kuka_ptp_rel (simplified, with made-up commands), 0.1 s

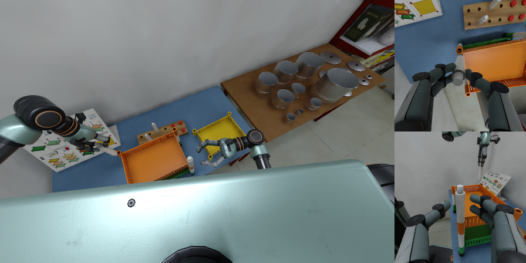R joints -19 8 111 91 -97 0, 273 -42 349, -17 98 -13, 98 18 3, 35, tips 0 -27 146, 12 26 147, -12 26 146. L joints -8 72 132 71 -96 136, 347 367 389, 0 1 -100, 11 -99 -1, 14, tips 0 15 144, 12 -16 146, -12 -15 146. Torso joints 898. Base. Camera 114 -5 899, 45 -5 -89, -11 -99 0

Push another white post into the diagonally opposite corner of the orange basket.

R: PTP_REL {A1 0.00, A2 0.04, A3 -0.06, A4 0.04, A5 0.01, A6 -0.06}
R: GRIP(35.5)
L: PTP_REL {A1 1.94, A2 -4.89, A3 -0.97, A4 -3.74, A5 -4.36, A6 -2.23}
L: GRIP(0.0)
